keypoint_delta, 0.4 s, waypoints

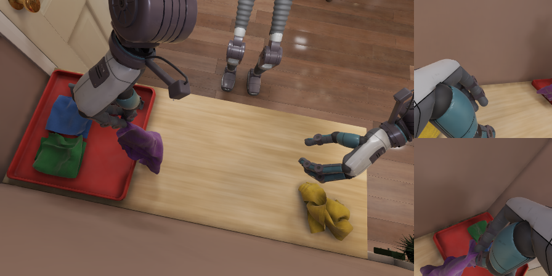R -160 448 179, 0 100 1, -94 0 -33, 0, tips 21 49 153, 30 64 154, 4 57 153. L 294 588 141, -70 67 26, 33 -1 94, 38, tips 22 -29 154, 30 -87 155, 5 -88 155. Base. Camera 765, 3 96 29, 100 -3 0

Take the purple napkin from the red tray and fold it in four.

R579478510499501504504501494t505534484i499477489m502492495 L461528512470456510471456519t500500500i500500500m500500500
